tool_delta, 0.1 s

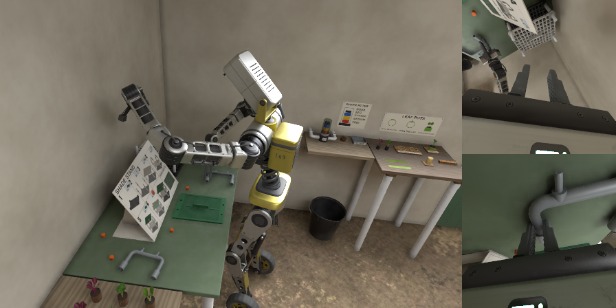R -65 1055 1373, -6 89 -46, 99 0 -11, 14. L -355 621 1215, -2 77 63, -70 -46 54, 32. Base. Camera 1073, 4 55 84, 100 -6 0

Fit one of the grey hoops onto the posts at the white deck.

R495498489500502498486 L500500500 B500500500
